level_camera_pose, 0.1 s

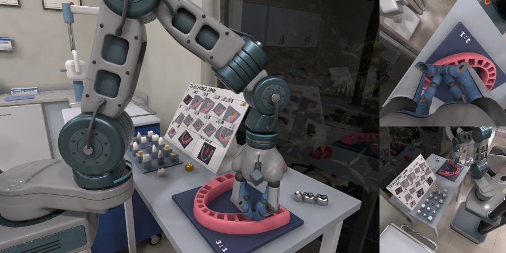R 144 328 428, 0 100 0, -44 0 90, 7, tips 0 -12 157, 12 0 157, 0 14 157, -14 0 157. Base. Camera 383, 0 30 96, 100 0 0
R536582357500600500456500590007t500500500i500500500m500500500r500500500 B500500500

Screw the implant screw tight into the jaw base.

R536582357500600500498500600000t500528481i462500467m500461468r539500468
